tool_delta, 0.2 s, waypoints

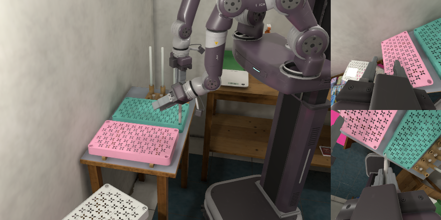R 59 566 1150, 0 100 1, -48 -1 87, 12. L -28 589 992, -85 53 8, 41 55 73, 46. Base. Camera 819, 0 52 85, 100 1 0

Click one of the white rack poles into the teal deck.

R500497510500500500488 L500500500 B500500500
